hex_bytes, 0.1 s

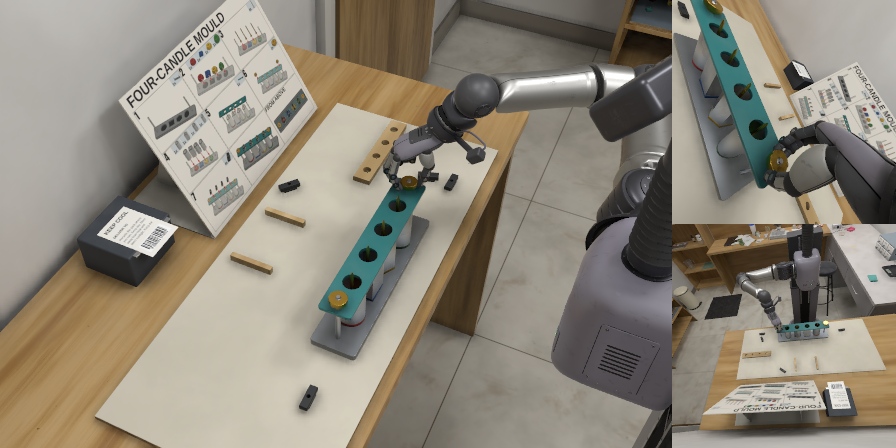R 127 943 1004, 2 100 0, -100 2 3, 22, tips 11 22 104, 21 57 105, 6 57 105, -9 34 51. Base. Camera 1063, 0 72 69, 100 0 0

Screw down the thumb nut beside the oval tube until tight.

8008008007FD800AACE827FF7F38078008008008008008008008077F1800800800
